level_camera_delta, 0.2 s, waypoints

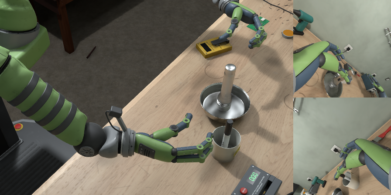R 106 715 565, 82 10 56, 56 2 -83, 60, tips 15 3 145, 23 79 144, 6 78 144. L 250 713 889, -33 16 -93, -94 0 33, 69, tips 15 1 145, 24 -83 144, 6 -84 144. Camera 904, -1 73 68, 100 2 0

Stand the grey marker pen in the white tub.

R498496499500500500501t500500499i500500500m500500500 L501501500500500500501t500501500i500500500m500501500
